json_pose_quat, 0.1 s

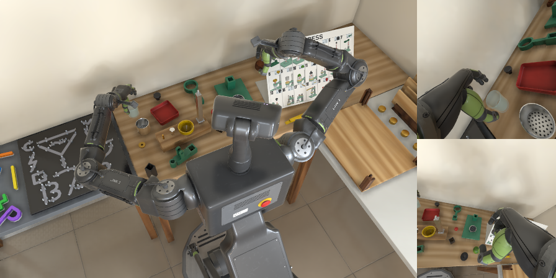R 338 -234 410, 10 25 -96, 94 -34 1, 35, tips 15 12 111, 15 82 112, 6 43 74, -10 40 66, -21 39 59. L 648 201 99, 18 -13 -98, -81 55 -22, 79, tips 15 0 124, 24 -94 125, 6 -94 125, -10 -40 66, -21 -39 60. Base. Camera -429 274 1309, 52 -21 -83, -41 -91 -3
{"right": {"position": [0.338, -0.234, 0.410], "rotation": [0.074, -0.812, -0.568, -0.112], "gripper": 0.035, "thumb": [0.015, 0.012, 0.111], "index": [0.015, 0.082, 0.112], "middle": [0.006, 0.043, 0.074], "ring": [-0.010, 0.040, 0.066], "little": [-0.021, 0.039, 0.059]}, "left": {"position": [0.648, 0.201, 0.099], "rotation": [0.049, -0.465, 0.879, -0.098], "gripper": 0.079, "thumb": [0.015, 0.000, 0.124], "index": [0.024, -0.094, 0.125], "middle": [0.006, -0.094, 0.125], "ring": [-0.010, -0.040, 0.066], "little": [-0.021, -0.039, 0.060]}, "base": [0.000, 0.000, 0.000]}

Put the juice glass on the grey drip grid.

{"right": {"index": [0.015, 0.081, 0.111], "ring": [-0.010, 0.040, 0.065], "little": [-0.021, 0.039, 0.060]}, "left": {"position": [0.652, 0.203, 0.081], "rotation": [0.047, -0.465, 0.879, -0.094], "gripper": 0.067, "thumb": [0.015, -0.007, 0.124], "index": [0.024, -0.088, 0.125], "middle": [0.006, -0.089, 0.125], "little": [-0.021, -0.039, 0.059]}}
